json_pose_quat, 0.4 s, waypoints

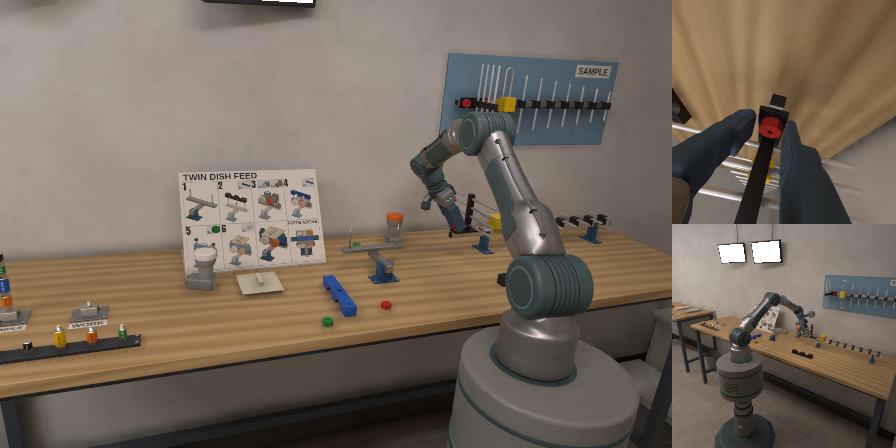R 548 -471 99, -24 -48 -84, 90 -44 0, 36. Base. Camera -313 943 631, 67 -67 -33, -69 -72 5
{"arm": {"position": [0.548, -0.471, 0.099], "rotation": [0.147, 0.816, 0.506, -0.237], "gripper": 0.036}, "base": [0.000, 0.000, 0.000]}

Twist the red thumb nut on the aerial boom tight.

{"arm": {"position": [0.544, -0.457, 0.100], "rotation": [0.227, 0.560, 0.780, -0.163]}}
